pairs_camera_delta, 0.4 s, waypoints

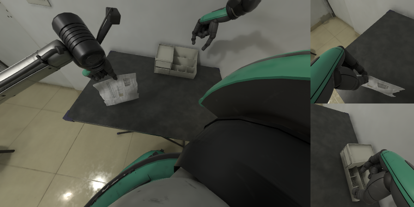R 192 -260 454, -8 54 84, -62 -68 39, 24, tips 15 20 124, 15 74 126, 6 44 74, -10 40 66, -21 39 60. L -165 -106 405, 25 31 92, 84 40 -37, 0, tips 14 -40 125, 16 -53 126, 6 -45 63, -10 -43 56, -22 -42 51. Camera 1276, 8 -54 -84

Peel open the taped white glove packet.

R: position x=-32 y=+26 z=+4 rotation rx=+0.5 ry=-3.9 rz=-6.2 grip=-1 thumb thumb_x=+0 thumb_y=+0 thumb_z=+0 index index_x=+0 index_y=+0 index_z=-1 middle middle_x=-1 middle_y=+0 middle_z=+0 ring ring_x=+0 ring_y=+0 ring_z=+0 little little_x=+0 little_y=+0 little_z=-1 | L: position x=+19 y=-13 z=+16 rotation rx=-6.1 ry=+1.7 rz=-16.6 thumb thumb_x=+3 thumb_y=-18 thumb_z=-7 index index_x=+3 index_y=+16 index_z=-7 middle middle_x=+0 middle_y=+0 middle_z=+0 ring ring_x=+0 ring_y=+1 ring_z=+0 little little_x=+0 little_y=+0 little_z=+0
